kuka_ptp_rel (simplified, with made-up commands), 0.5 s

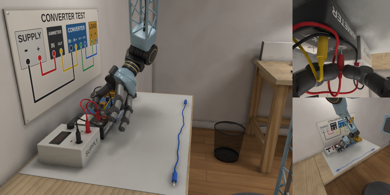R joints -40 85 -33 107 -40 -79 -66, 667 267 84, 35 70 -62, -89 45 1, 5, tips 0 -16 159, 30 94 176, 0 12 162, -30 94 177. Torso joints 847. Camera 333 932 408, 24 -91 -35, -97 -26 0

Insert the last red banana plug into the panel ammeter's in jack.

PTP_REL {A1 0.09, A2 0.24, A3 0.09, A4 -0.26, A5 0.08, A6 0.05, A7 -0.04}
GRIP(0.0)
SET_thumb({thumb_x 0.0, thumb_y 2.5, thumb_z -1.0})
SET_middle({middle_x 0.0, middle_y -3.5, middle_z -2.0})
